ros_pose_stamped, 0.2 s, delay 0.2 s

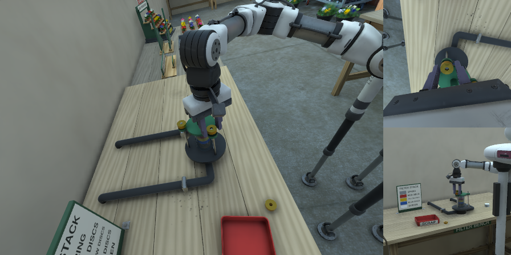R 729 191 180, 1 0 -100, 81 58 1, 37. Base. Camera 673 526 534, 23 -68 -70, -97 -14 -19
pose: {position: {x: 0.7293, y: 0.1910, z: 0.1803}, orientation: {x: 0.458, y: 0.889, z: 0.003, w: 0.002}}
gripper: {position: 0.0371}
base: {forward: 0.0000, left: 0.0000, turn_left: 0.000}

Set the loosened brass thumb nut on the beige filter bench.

pose: {position: {x: 0.7290, y: 0.1917, z: 0.1801}, orientation: {x: 0.791, y: 0.611, z: 0.004, w: 0.000}}
base: {forward: -0.0001, left: 0.0000, turn_left: 0.000}
